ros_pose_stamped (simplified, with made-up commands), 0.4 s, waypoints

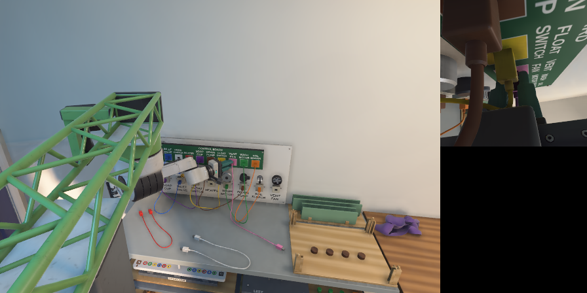R 867 -314 255, 56 -83 0, 0 0 100, 15. Base. Camera -387 -212 930, 91 -4 -42, -4 -100 0
pose: {position: {x: 0.8671, y: -0.3145, z: 0.2549}, orientation: {x: 0.676, y: 0.205, z: 0.208, w: 0.677}}
gripper: {position: 0.0150}
base: {forward: 0.0000, left: 0.0000, turn_left: 0.000}

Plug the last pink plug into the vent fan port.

pose: {position: {x: 0.8655, y: -0.3136, z: 0.2552}, orientation: {x: 0.677, y: 0.204, z: 0.208, w: 0.676}}
gripper: {position: 0.0307}
base: {forward: 0.0001, left: 0.0000, turn_left: 0.000}
